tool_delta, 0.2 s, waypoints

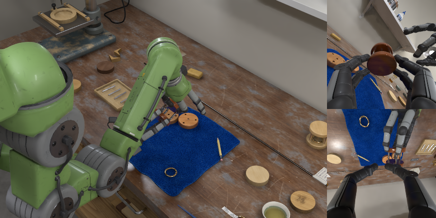R 43 814 1004, 17 89 42, -74 -16 65, 14, tips 19 -15 147, 18 15 147, -18 74 147, -18 -74 147. L -14 912 1045, 79 -27 55, 24 -69 -68, 53, tips 19 35 146, 18 -34 146, -18 -34 146, -18 36 146. Camera 1040, 0 64 77, 100 0 0

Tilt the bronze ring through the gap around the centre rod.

R500500500500500500511t500492503i500508503m500500500r500500500 L500500500500500500485t499466488i503546480m503547479r503452479
